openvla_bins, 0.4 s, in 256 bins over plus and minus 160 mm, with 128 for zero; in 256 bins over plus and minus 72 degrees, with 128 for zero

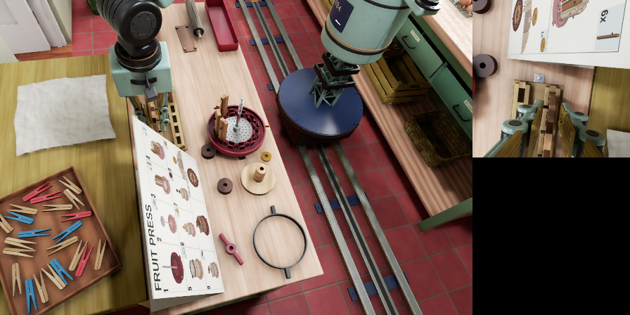R -224 -93 827, -10 48 87, -97 15 -20, 25. Camera 816, 11 -49 -87

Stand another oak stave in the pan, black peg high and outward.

128 129 131 128 128 128 0
